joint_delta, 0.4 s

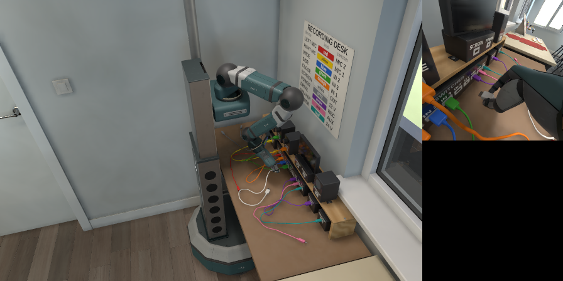R joints 55 87 138 -87 39, 237 -194 81, 42 6 -91, 8 -100 -3, 6, tips 16 33 124, 15 63 125, 7 45 62. Torso joints 802. Base. Camera -246 -1338 1219, 11 79 -60, 97 -21 -9

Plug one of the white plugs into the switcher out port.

R443604408403625494t501509498i502491498m500500501 B500500500
